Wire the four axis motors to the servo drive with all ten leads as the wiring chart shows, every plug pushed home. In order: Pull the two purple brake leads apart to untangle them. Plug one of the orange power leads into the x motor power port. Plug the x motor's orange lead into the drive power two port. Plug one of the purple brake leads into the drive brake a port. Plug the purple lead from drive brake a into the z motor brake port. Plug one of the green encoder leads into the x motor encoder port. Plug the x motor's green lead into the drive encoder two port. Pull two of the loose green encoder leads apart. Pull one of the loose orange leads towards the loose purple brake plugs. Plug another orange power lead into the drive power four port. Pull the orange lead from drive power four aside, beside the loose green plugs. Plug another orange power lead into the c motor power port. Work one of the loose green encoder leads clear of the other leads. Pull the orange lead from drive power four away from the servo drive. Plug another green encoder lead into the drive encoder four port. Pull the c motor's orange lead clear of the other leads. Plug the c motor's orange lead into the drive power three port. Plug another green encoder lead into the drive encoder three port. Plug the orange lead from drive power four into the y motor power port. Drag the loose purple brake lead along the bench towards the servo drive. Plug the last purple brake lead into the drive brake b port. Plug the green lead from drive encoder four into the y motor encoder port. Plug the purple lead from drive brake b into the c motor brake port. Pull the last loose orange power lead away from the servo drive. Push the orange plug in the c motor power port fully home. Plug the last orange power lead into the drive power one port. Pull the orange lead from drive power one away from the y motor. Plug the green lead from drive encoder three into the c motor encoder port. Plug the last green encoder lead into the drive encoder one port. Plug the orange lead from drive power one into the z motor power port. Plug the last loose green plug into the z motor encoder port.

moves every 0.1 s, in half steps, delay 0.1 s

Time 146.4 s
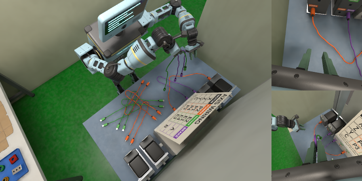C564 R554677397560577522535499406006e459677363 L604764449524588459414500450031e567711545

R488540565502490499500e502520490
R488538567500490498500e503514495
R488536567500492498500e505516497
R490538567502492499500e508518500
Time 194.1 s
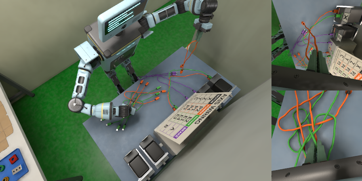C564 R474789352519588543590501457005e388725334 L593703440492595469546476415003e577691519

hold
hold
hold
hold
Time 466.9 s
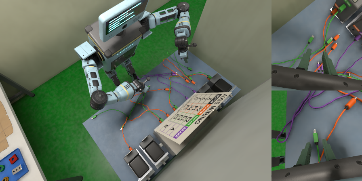C564 R504788397533587537575500433031e429707335 L589759441541591490475500403031e579705523

hold
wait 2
R503506503500500500493e510498502
R506514510500502500500
R509522515500504500500
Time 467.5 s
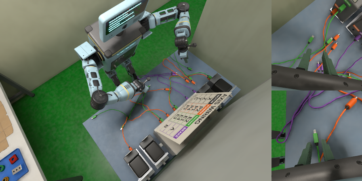C564 R504789398533587537574500433024e430707336 L589759441541591490475500403031e579705523

R510528517500506500500
R507532514
R506530508500502500500
R503524503500502500500
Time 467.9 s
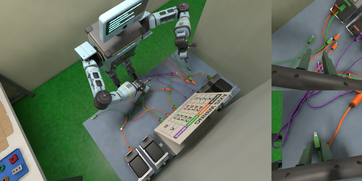C564 R506795401534587536572500431024e434711337 L589759441541591490475500403031e579705523

R501516502
hold
hold
R500500500500500500476
hold
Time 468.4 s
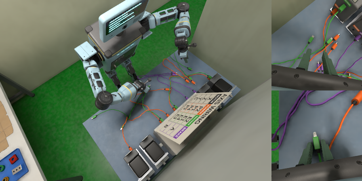C564 R506798401534587536572500430024e435714337 L589759441541591490475500403031e579705523

hold
hold
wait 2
R500492498
R499482498
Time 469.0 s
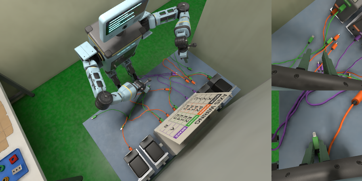C564 R506798401534587536572500430014e435714337 L589759441541591490475500403031e579705523

R502470492499502498500e494476499
R506464485495508497500e492472498
R516468467488518491500e488482497
R529482449479530485500
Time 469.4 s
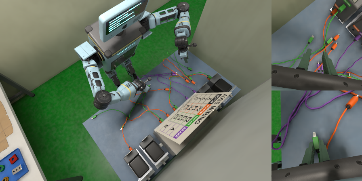C564 R507792399537587533570498429014e434709337 L589759441541591490475500403031e579705523

R541490434472538481500
R547496427468542478500
R544500429468542480500
R538506437473536483500
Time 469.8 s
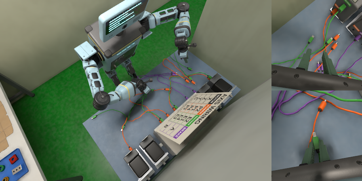C564 R515790386553584505547475416014e432713336 L589759441541591490475500403031e579705523

R528516451480524489500e518528509
R519526464489512495500e513520507
R512526478e507516506
R507520487498502500511
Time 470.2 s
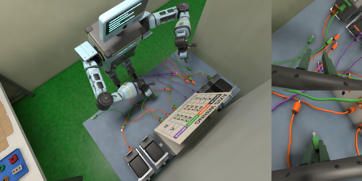C564 R522793375559578482528459413014e435720338 L589759441541591490475500403031e579705523

R504512493
hold
hold
hold
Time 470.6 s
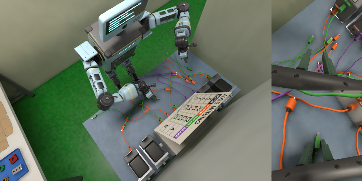C564 R523795373559578481527458413025e436721338 L589759441541591490475500403031e579705523

hold
hold
R500492500
R500484500502500500506
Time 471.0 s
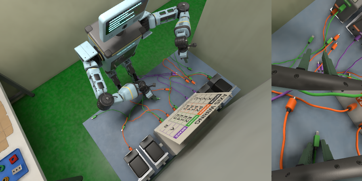C564 R523795373559578481527458413025e436721338 L589759441541591490475500403031e579705523

R498476500507500504500
R496474499517500506500
R494480501526500511500
R494488499534500514500
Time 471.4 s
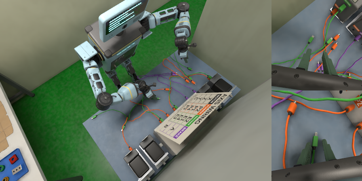C564 R523791373557581486528464411031e434717337 L589759441541591490475500403031e579705523

R494492499538500513500e483472492
R494492501536500511500e485478494
R494494499527500509500e485490494
R498496500517500504500
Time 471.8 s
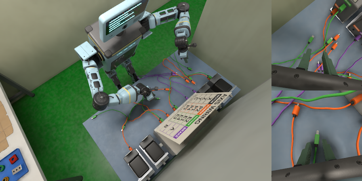C564 R521789373549587508530491405031e430712336 L589759441541591490475500403031e579705523

R500502502510500502500
R500498500
hold
hold
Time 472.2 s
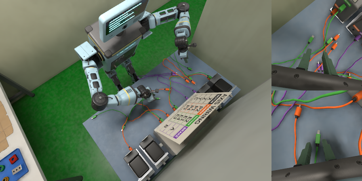C564 R521788373547587515530500405031e429712335 L589759441541591490475500403031e579705523

R502504500501506496495
R504508501502512492500
R506514501503520488500
R508516502504526484500
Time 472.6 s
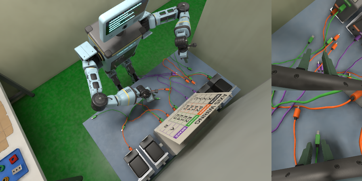C564 R521789373551585513524500403026e428714335 L589759441541591490475500403031e579705523

R508520502502528482500e487550503
R508520500500528484500
R508522500501520488500
R506526499501510494500
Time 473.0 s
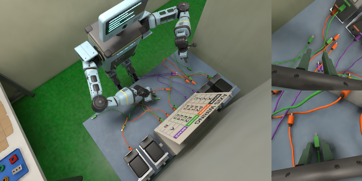C564 R523794373562578503504500400026e426724335 L589759441541591490475500403031e579705523

R507522498
R504516501
R502508500
hold
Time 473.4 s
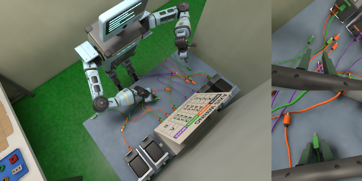C564 R524798373564577501502500400026e426729337 L589759441541591490475500403031e579705523

R500502500500500500474
hold
hold
hold
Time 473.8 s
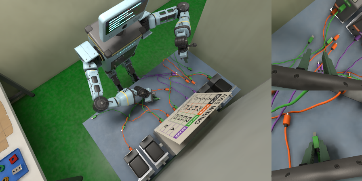C564 R524798373564577501501500400014e426730337 L589759441541591490475500403031e579705523

hold
hold
R500484500
R498466500
R497444495503502503500e497456489
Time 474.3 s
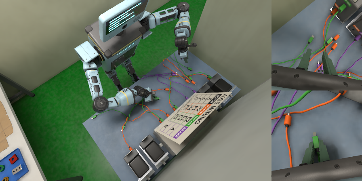C564 R524795373564577501502500400014e425729336 L589759441541591490475500403031e579705523

R492432490511506505500e491444487
R485432484519510507500e479442486
R482440481525512508500
R481446479527514509500
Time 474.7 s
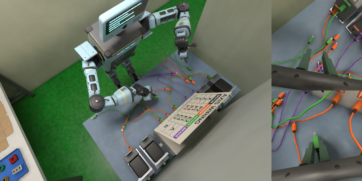C564 R521780370560580507494513401014e421716333 L589759441541591490475500403031e579705523

R481448477529516509500
R481452477530516505500
R482458479530516503500
R484472482533518502500
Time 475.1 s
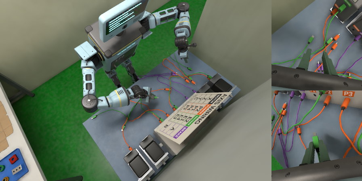C564 R518771366558580516483531406014e415712332 L589759441541591490475500403031e579705523

R486482482533518498500
R487492485534520496500
R489496485532520494500
R492496484533522492500
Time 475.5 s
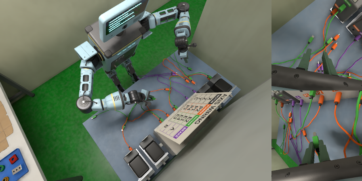C564 R515767362563572528470556423014e405715331 L589759441541591490475500403031e579705523

R490498483531522489500e460520503
R490496483532524485500e458520504
R490494483531524483500
R490494481529524482500
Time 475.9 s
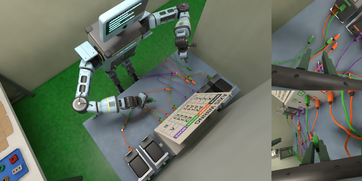C564 R512766358575558531464576445014e395720332 L589759441541591490475500403031e579705523

R491494479530526480500
R491494479529528476500
R489494477527528474500
R485492469526530471500
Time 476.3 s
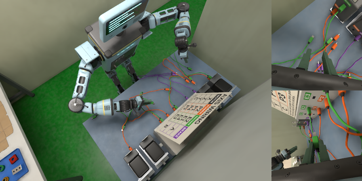C564 R510765353589538525470591470014e386727335 L589759441541591490475500403031e579705523

R480492462524530471500
R480492464517526473500
R480496466514524477500
R481496469512522478500
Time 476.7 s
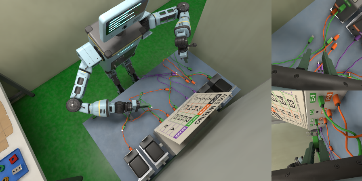C564 R507763346598519512483598487014e378736340 L589759441541591490475500403031e579705523

R484496473508518483500
R487496478505514487500
R493498488504508491500
hold
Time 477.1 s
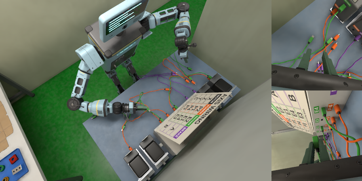C564 R503763341600506500494600495014e372752350 L589759441541591490475500403031e579705523

hold
hold
B499502500
B495507500
B489514500
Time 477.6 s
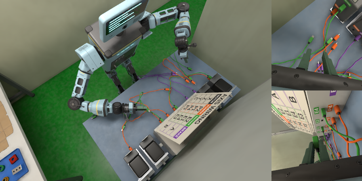C564 R504763341600506500494600496014e372752352 L589759441541591490475501403031e580705524

B483521500
B478527499
B475531499
R500498500 B474532499
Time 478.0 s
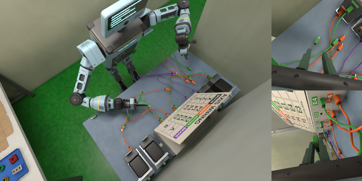C564 R505763351600506500494600495014e374752361 L591759452541591490475501403031e581705533

B474531500
B476529500
B480525500
B485519499
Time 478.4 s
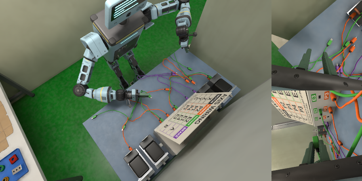C564 R509762371600506499494600495014e378752382 L595759471541591489474500403031e585705554

B491511500
hold
hold
hold
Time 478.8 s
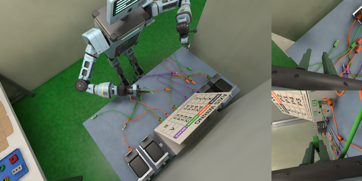C564 R510762376600506499494600495014e379752385 L596759476541591489474500403031e586705558

hold
hold
hold
hold
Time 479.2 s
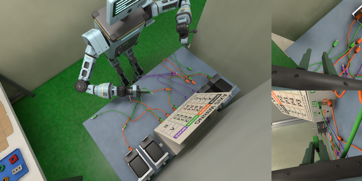C564 R510763375600506500494600495014e378752385 L596759476541591490474500403031e586705557

hold
hold
hold
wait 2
R511502488
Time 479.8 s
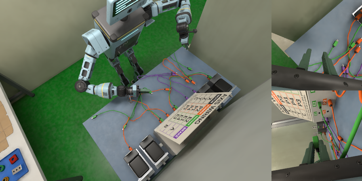C564 R510763375600506500494600495014e379752385 L596759476541591490474500403031e586705558

R523506473
R543512451
R559518434
R568518424
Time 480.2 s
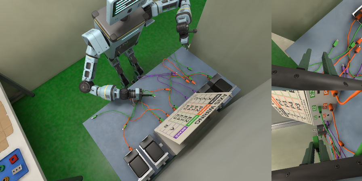C564 R519765366600506500494600495014e390761387 L595759476541591490474500403031e586705558

R572518419
R570522418e605516499
R566524424e604502497
R555524437
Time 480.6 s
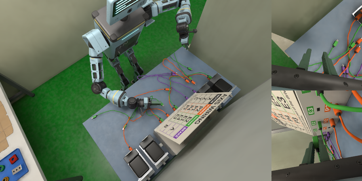C564 R534770348600506500494600495014e413766388 L596759476541591490474500403031e586705558

R543526451
R529522468
R517514482500500500500
R506508491
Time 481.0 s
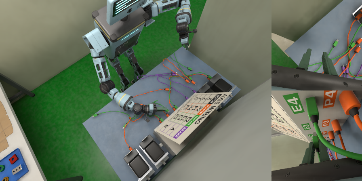C564 R541774341600506500494600495014e424765388 L596759476541591490474500403031e586705558

hold
hold
hold
hold
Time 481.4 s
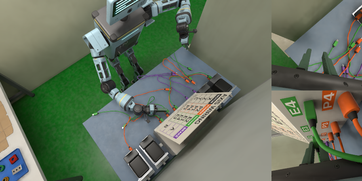C564 R541774341600506500494600495014e426764388 L595759476541591490474500403031e586705558

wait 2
R501500496502500499500
R504502493503500495500
R504502493503500495500
R504500493505500495500
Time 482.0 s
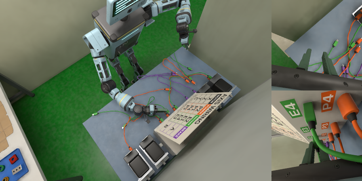C564 R542775340600504500496600497014e428765389 L595759476541591490474500403031e586705558

R504500491505500495500
R504502491505500495500
R506500491
R506500491500500498500
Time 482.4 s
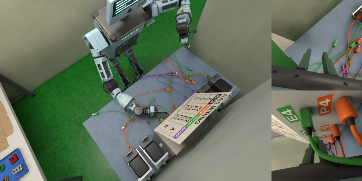C564 R542775338600501500499600501014e431764390 L596759476541591490474500403031e586705558

R508500492
R510498492
R511498490
R511500488
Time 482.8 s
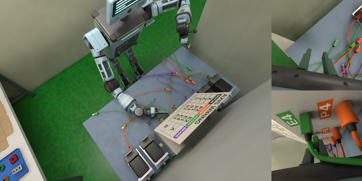C564 R544775336600500500500600501014e435762390 L595759476541591490474500403031e586705558

R511500488
R513500489
R516500485500500502500
R516500483
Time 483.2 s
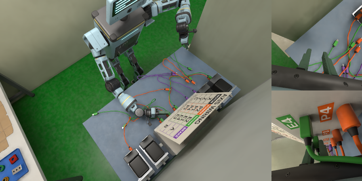C564 R544775335600499500501600501014e438761390 L595759476541591489474500403031e586705558

R519500482500502502500
R519500482
R503504497500500500500
R503502497500500502500
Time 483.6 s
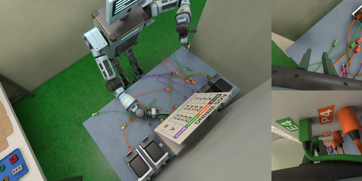C564 R545775334600498499502600501014e439761390 L595759476541591489474500403031e586705558

hold
hold
hold
hold
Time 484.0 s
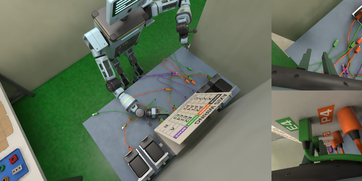C564 R545775334600498498502600501014e438761390 L595759476541591490474500403031e586705558

R505500497501498504500
R505500497501498504517
hold
R504498499
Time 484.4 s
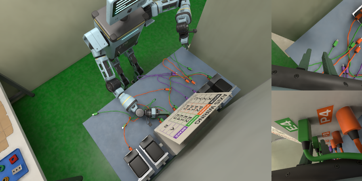C564 R545775334600499498501600502029e438761390 L595759476541591490474500403031e586705558

hold
R500496500
R485496501
R471496501498498501500
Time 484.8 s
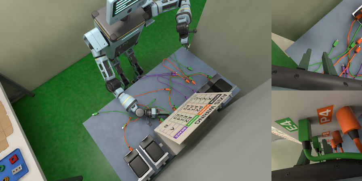C564 R544775335600499498501600502031e436762390 L596759476541591490474500403031e586705558

R456492510496494507500
R451484525495486513500
R466470547490476522500
R488460567486468532500
